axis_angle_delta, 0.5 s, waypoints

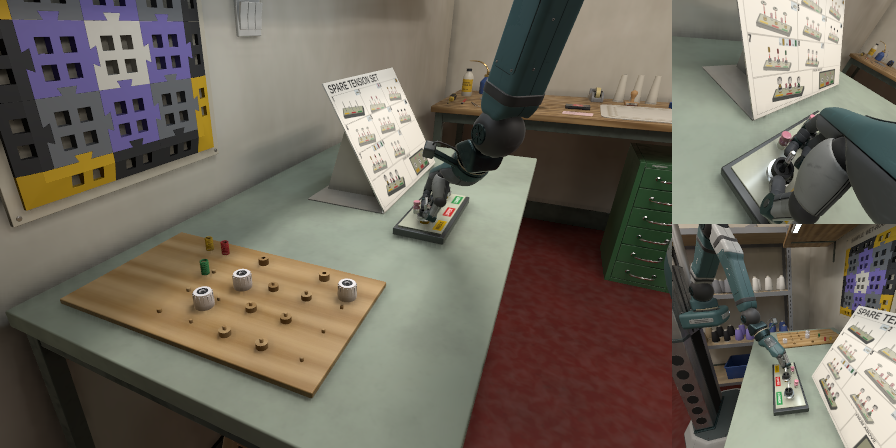R 428 -388 36, 32 10 -94, 28 -96 0, 17, tips 17 25 107, 17 69 108, 7 44 74. Base. Camera 316 395 375, 32 -85 -42, -93 -36 0

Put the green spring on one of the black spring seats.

position: 0.0 0.0 4.7; gripper: 1.7; thumb: 0.0 0.0 0.0; index: 0.0 0.1 0.0; middle: 0.0 0.0 0.0
base: 0.0 0.0 0.0
